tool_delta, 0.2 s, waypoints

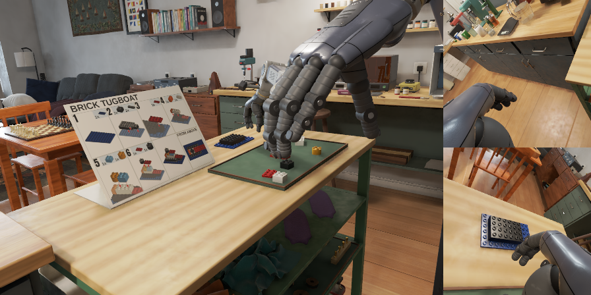R 104 304 1261, 0 100 0, -41 0 91, 51, tips 15 14 124, 23 80 125, 6 80 125, -10 41 66, -22 39 59. L 105 101 362, 0 100 0, 97 0 26, 96, tips 15 12 123, 21 -106 124, 4 -106 125, -13 -107 122, -28 -104 102. Base. Camera 396, -2 29 96, 100 6 0

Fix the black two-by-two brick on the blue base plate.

R501485499500500482500t500500500i500500500m500499499r500500500l500500500 L500500500
